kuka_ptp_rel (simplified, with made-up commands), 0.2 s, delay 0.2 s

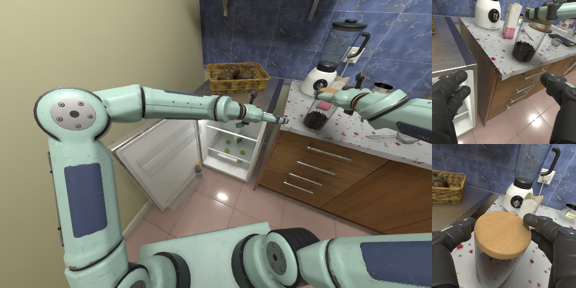R joints 1 -17 -27 120 16 -6 44, 535 -599 1032, 88 -36 -31, -34 -93 11, 86, tips 0 -59 176, 15 43 178, -15 56 178. L joints -17 41 36 99 -15 4 82, 538 -336 941, 27 -87 -41, -87 -40 27, 128, tips 0 76 177, 15 -74 178, -15 -74 178. Torso joints 247. Camera 48 -13 1333, 67 -11 -73, -16 -99 0

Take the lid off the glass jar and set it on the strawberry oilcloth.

R: PTP_REL {A1 -0.06, A2 -0.04, A3 -0.06, A4 0.01, A5 -0.03, A6 0.02, A7 0.00}
R: GRIP(70.4)
L: PTP_REL {A1 2.46, A2 7.60, A3 5.94, A4 -3.19, A5 -4.99, A6 -1.16, A7 -5.09}
L: GRIP(128.3)
